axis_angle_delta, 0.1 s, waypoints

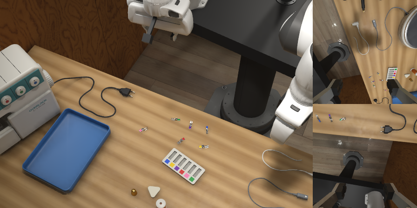R 498 -166 222, 1 2 -100, 22 -98 -1, 67. L 586 313 228, 2 -2 -100, 99 -12 2, 80. Camera 1202 384 1141, -43 -37 -83, -58 82 -6

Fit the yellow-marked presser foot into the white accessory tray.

right position: 4.4 8.1 -2.6; rotation: 0.01 -0.32 -0.95 13.1; gripper: 2.6
left position: 0.0 0.0 0.0
